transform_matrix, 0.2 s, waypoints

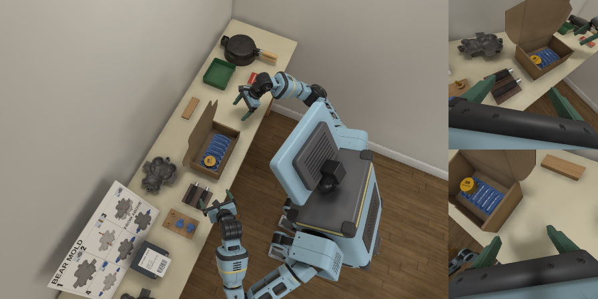R 592 -305 100, 36 41 -84, 72 -69 -4, 94. L 516 174 148, 57 -58 -58, -71 -70 0, 110. Base. Camera 387 495 1399, 13 -40 -91, -92 -40 4
right matrix: 0.596 0.720 0.355 0.592 0.591 -0.693 0.412 -0.305 0.543 -0.036 -0.839 0.100; gripper: 0.094
left matrix: 0.406 -0.712 0.573 0.516 -0.410 -0.703 -0.582 0.174 0.817 0.001 -0.577 0.148; gripper: 0.110
base: 0.000 0.000 0.000

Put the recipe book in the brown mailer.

right matrix: 0.686 0.609 0.399 0.586 0.509 -0.793 0.336 -0.359 0.521 -0.028 -0.853 0.096; gripper: 0.097
left matrix: 0.407 -0.711 0.574 0.516 -0.410 -0.703 -0.581 0.174 0.816 0.001 -0.578 0.148
